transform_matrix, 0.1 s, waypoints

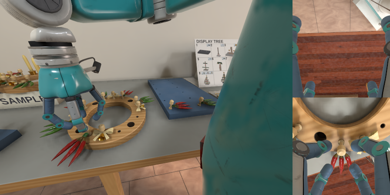R 360 -123 77, -1 1 -100, -93 36 1, 39, tips 0 -27 123, 27 0 123, 0 26 123, -27 0 123. L 304 347 338, 0 0 -100, 0 -100 0, 126, tips 0 73 123, 73 0 123, 0 -73 123, -73 0 123. Base. Head -53 29. Camera 132 -72 235, 53 -70 -48, -80 -61 0
right matrix: -0.363 -0.932 -0.007 0.360 -0.932 0.363 0.005 -0.123 -0.002 0.008 -1.000 0.077; gripper: 0.039; thumb: 0.000 -0.027 0.123; index: 0.027 0.000 0.123; middle: 0.000 0.026 0.123; ring: -0.027 0.000 0.123
left matrix: 1.000 0.000 -0.002 0.304 0.000 -1.000 0.000 0.347 -0.002 0.000 -1.000 0.338; gripper: 0.126; thumb: 0.000 0.073 0.123; index: 0.073 0.000 0.123; middle: 0.000 -0.073 0.123; ring: -0.073 0.000 0.123
base: 0.000 0.000 0.000
head: -0.921 0.499

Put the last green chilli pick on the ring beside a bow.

right matrix: -0.366 -0.930 -0.008 0.360 -0.930 0.366 -0.003 -0.123 0.005 0.006 -1.000 0.087; thumb: 0.000 -0.026 0.123; index: 0.026 0.000 0.123
left matrix: 1.000 0.000 -0.001 0.304 0.000 -1.000 0.000 0.347 -0.001 0.000 -1.000 0.339
head: -0.914 0.499
